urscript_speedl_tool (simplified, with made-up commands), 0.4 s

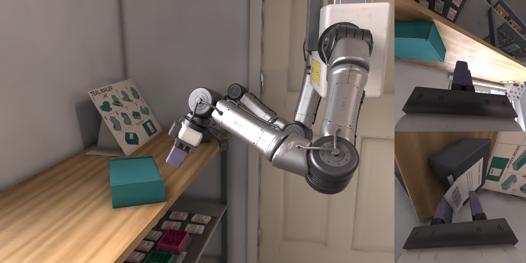R 54 388 1676, -69 71 14, -72 -68 -10, 36. L -67 323 925, -50 86 -2, 4 0 -100, 0. Base. Camera 483, -1 26 97, 100 2 0

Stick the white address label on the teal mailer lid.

right: speedl(in_tool([0.000, 0.002, -0.001, 0.00, 0.00, 0.00]), a=5)
right: rq_move(255)
left: speedl(in_tool([0.000, 0.000, 0.000, 0.00, 0.00, 0.00]), a=5)
left: rq_move(255)
set_base([0.000, 0.000, 0.000])
